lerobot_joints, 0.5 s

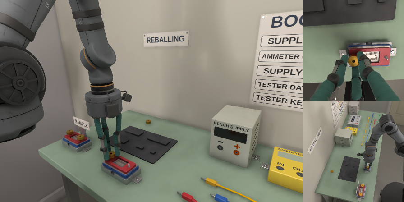R joints 20 -37 29 138 -3 14 153, 453 26 56, 0 0 -100, 64 -77 0, 26. Torso joints 810. Base. Camera 146 -393 384, 74 59 -31, 61 -79 -4
{"j1.pos": 19.6, "j2.pos": -37.1, "j3.pos": 29.3, "j4.pos": 138.3, "j5.pos": -2.8, "j6.pos": 14.1, "j7.pos": 153.2, "grip.pos": 20, "t1.pos": 810.4, "forward.pos": 0.0, "left.pos": 0.0, "turn_left.pos": 0.0}

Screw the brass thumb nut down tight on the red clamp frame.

{"j1.pos": 25.2, "j2.pos": -45.4, "j3.pos": 30.3, "j4.pos": 135.2, "j5.pos": -3.6, "j6.pos": 16.8, "j7.pos": 92.2, "grip.pos": 27, "t1.pos": 810.4, "forward.pos": -0.1, "left.pos": 0.0, "turn_left.pos": 0.0}
